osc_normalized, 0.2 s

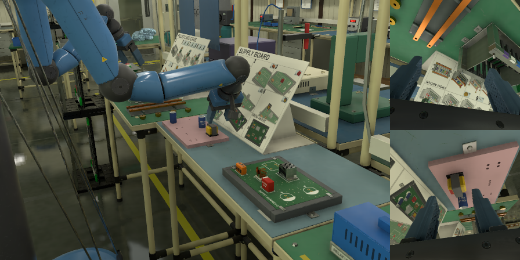R 547 -147 91, 8 61 -79, -99 12 -1, 50. L 430 364 214, 47 19 -86, -40 92 -1, 94. Camera -10 -1148 468, 40 85 -34, 90 -44 -4

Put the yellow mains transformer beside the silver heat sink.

[0.000, 0.087, -0.073, -0.004, 0.001, 0.051, -0.07, 0.000, 0.000, 0.000, 0.000, 0.000, 0.000, -1.00]
